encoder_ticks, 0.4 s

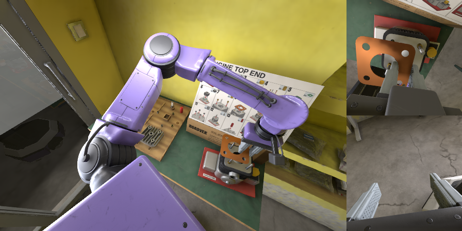R joints 16 27 53 51 -59 -52 37, -101 -287 486, -82 0 -57, 0 100 0, 94. L joints 120 22 69 103 -36 -92 126, 437 27 1049, -1 0 -100, 44 -90 -1, 25. Torso joints 777. Base. Head 48 50. Camera 102 57 1489, 43 47 -77, 74 -68 0
2234,2351,2647,2632,1378,1459,2464,94,3417,2301,2831,3222,1635,1005,3480,25,777,0,0,2048,2589,2616

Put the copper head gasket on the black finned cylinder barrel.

2234,2351,2647,2633,1378,1459,2465,94,3372,2228,2830,3152,1597,1035,3477,21,777,0,0,2048,2588,2616
